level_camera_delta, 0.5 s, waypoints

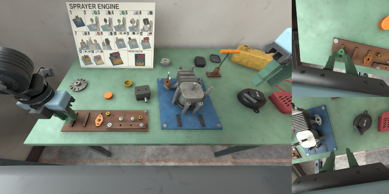R 320 209 202, 0 100 0, 100 0 1, 35. L -276 353 166, 0 100 0, 100 0 -1, 29. Base. Head 0 54. Camera 396, 0 81 58, 100 0 0

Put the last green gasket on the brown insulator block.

L500500500500500500497 B528500500
